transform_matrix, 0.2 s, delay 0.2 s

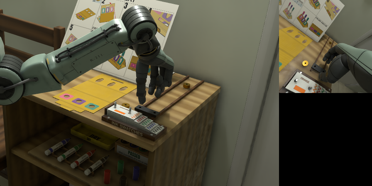R 599 -230 71, -1 0 -100, 97 25 -1, 48, tips 19 22 149, 31 89 150, 8 89 150, -14 48 80. Camera -122 -898 537, 65 63 -43, 73 -68 9
matrix: -0.247 0.969 -0.010 0.599 0.969 0.247 0.001 -0.230 0.003 -0.009 -1.000 0.071; gripper: 0.048; thumb: 0.019 0.022 0.149; index: 0.031 0.089 0.150; middle: 0.008 0.089 0.150; ring: -0.014 0.048 0.080

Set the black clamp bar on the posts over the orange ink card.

matrix: -0.246 0.969 -0.001 0.603 0.969 0.246 -0.003 -0.231 -0.003 -0.001 -1.000 0.052
